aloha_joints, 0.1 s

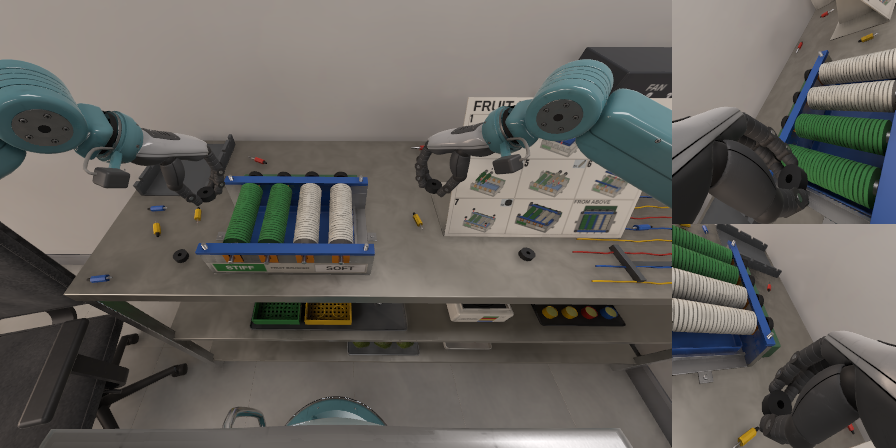R joints 76 54 -62 111 74 -68 16, 509 -187 1018, -2 2 -100, 78 63 0, 21, tips 15 27 124, 24 63 125, 5 64 125. L joints 75 65 -61 120 75 -68 20, 475 234 1031, 0 0 -100, -83 56 0, 21, tips 15 -28 124, 23 -65 125, 6 -64 125. Torso joints 309. Base. Head 0 52. Camera 143 0 1358, 62 0 -78, 0 -100 0
[1.318, 1.133, -1.057, 2.099, 1.310, -1.183, 0.342, 0.22, 0.015, -0.028, 0.124, 0.023, -0.065, 0.125, 0.006, -0.064, 0.125, 1.319, 0.937, -1.078, 1.939, 1.288, -1.184, 0.274, 0.22, 0.015, 0.027, 0.124, 0.024, 0.063, 0.125, 0.005, 0.064, 0.125, 0.309, 0.000, 0.000, 0.000, -0.002, 0.901]

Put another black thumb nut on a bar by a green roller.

[1.316, 1.134, -1.057, 2.098, 1.311, -1.180, 0.340, 0.06, 0.017, -0.047, 0.119, 0.022, -0.054, 0.122, 0.006, -0.056, 0.123, 1.351, 0.741, -1.107, 1.763, 1.258, -1.189, 0.222, 0.07, 0.016, 0.043, 0.119, 0.022, 0.053, 0.122, 0.006, 0.057, 0.122, 0.309, 0.000, 0.000, 0.000, -0.002, 0.901]
